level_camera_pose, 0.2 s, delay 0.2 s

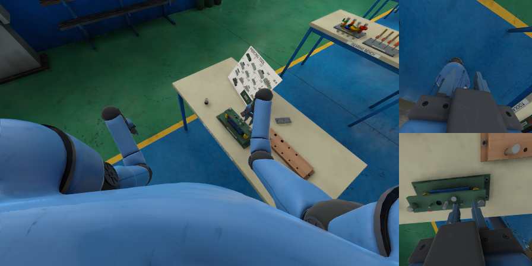R 312 707 463, 0 100 1, 62 0 -78, 29. L -412 731 371, 0 100 0, 65 0 76, 44. Base. Camera 875, 0 88 47, 100 0 0
R578677366500600501562500422029 L397683343500600500565500576044 B500500500

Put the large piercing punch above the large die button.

R602686357500600500576500435037
